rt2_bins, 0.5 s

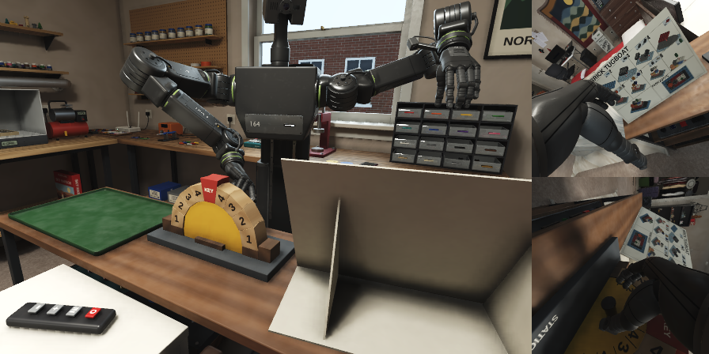R 438 -25 78, 66 -18 -73, 26 97 -1, 57, tips 13 4 105, 20 74 106, 5 74 105, -9 33 56, -18 33 50. L 376 428 342, 0 0 -100, -100 0 0, 81, tips 13 10 103, 18 -89 104, 3 -89 105, -11 -90 102, -24 -88 86. Base. Camera 1098 223 353, -93 -23 -27, -25 97 2

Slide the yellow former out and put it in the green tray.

0 147 123 118 130 128 128 146 128 134 128 128 120 128 128 121 128 128 128 128 128 128 128 128 128 128 128 128 128 0 128 128 128 128 128 128 128 128 128 128 128 128 128 128 128 128 128 128
